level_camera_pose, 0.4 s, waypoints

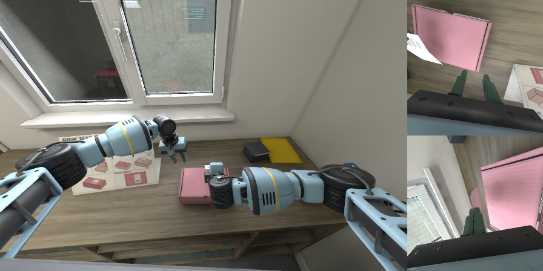R 44 500 379, -4 56 83, 1 83 -56, 0. L -116 503 432, 17 98 0, -98 17 -1, 36. Base. Camera 679, 0 63 78, 100 0 0
R511625345496556583501583444000 L471626358517598500402517499036 B500500500

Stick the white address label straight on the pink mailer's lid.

R503625341498556583500583444000
